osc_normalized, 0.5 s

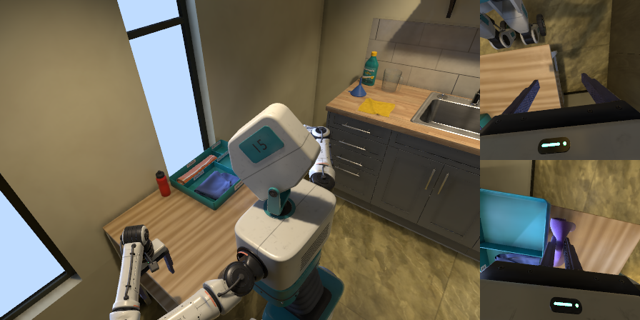R 514 -470 103, 5 0 -100, -100 -6 -5, 19. L 330 359 191, -1 0 -100, 0 100 0, 110. Base. Camera -289 524 1132, 55 -56 -62, -75 -66 -7

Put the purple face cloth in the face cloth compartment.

[0.211, 0.016, -0.013, 0.004, -0.015, -0.010, 0.75, 0.000, 0.000, 0.000, 0.000, 0.000, 0.000, -0.72, 0.000, 0.000, 0.000]
